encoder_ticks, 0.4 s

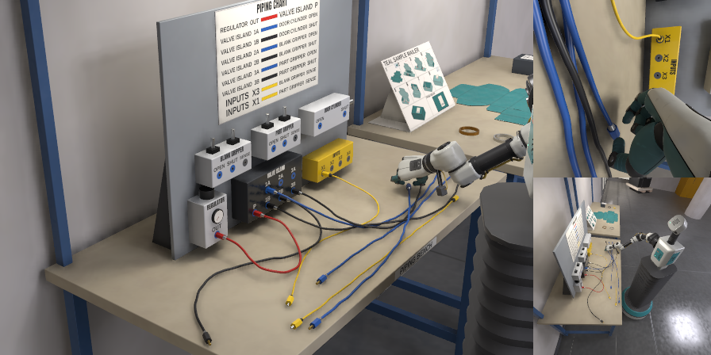R joints -31 57 79 -24 -23 46, 310 -664 17, 3 -70 -72, 100 5 0, 12, tips 18 27 107, 17 66 108, 6 43 74, -10 40 65, -21 39 60. Torso joints 414. Base. Camera 318 1480 963, 19 -90 -40, -98 -20 -1
1690,2692,2949,1776,1783,2567,12,18,27,107,17,66,108,6,43,74,-10,40,65,-21,39,60,414,0,0,2048

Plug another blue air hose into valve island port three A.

1711,2679,2961,1863,1759,2449,12,18,27,107,17,66,108,6,44,74,-10,41,66,-21,39,60,414,0,0,2048
